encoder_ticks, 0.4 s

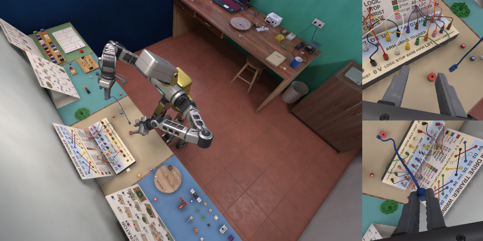R joints 138 15 -87 71 112 -101 106, 440 -32 472, 41 11 -91, 63 68 37, 11. L joints 137 61 -124 136 -94 38 35, 402 108 233, 52 -53 -67, -72 -70 0, 40. Torso joints 307. Base. Camera 529 603 1245, -35 -31 -88, -76 65 8
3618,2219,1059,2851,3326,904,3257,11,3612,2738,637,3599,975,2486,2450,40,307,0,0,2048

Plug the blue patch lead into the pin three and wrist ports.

3618,2219,1059,2851,3326,903,3257,0,3612,2738,637,3599,975,2486,2450,40,307,0,0,2048
